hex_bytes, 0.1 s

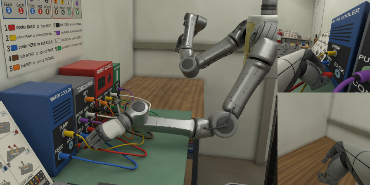R 263 214 1841, -41 91 -12, -21 3 98, 18, tips 15 27 134, 16 75 136, 7 47 80, -11 43 71. L -191 442 887, -77 64 -1, 22 28 93, 3, tips 16 -37 134, 18 -64 136, 7 -49 68, -11 -47 60. Base. Camera 507, 0 27 96, 100 0 0

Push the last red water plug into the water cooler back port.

800800800800800800D4C8008008008008008008008008008008008008087FF80A800800800FFF800800800800800800800800800800800800800800800
